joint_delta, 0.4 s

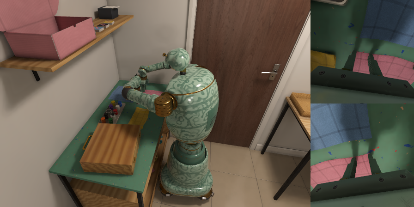R joints 96 27 -99 64 -118 93 -10, 625 -213 799, -1 -2 -100, 36 -93 1, 33. L joints 96 0 -102 63 118 -91 112, 555 -31 798, -1 -2 -100, 37 -93 1, 34. Torso joints 235. Base. Camera -358 926 1750, 48 -64 -60, -81 -59 -2

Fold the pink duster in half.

R496497500493501497497500 L496499499497494504497500 B500500500
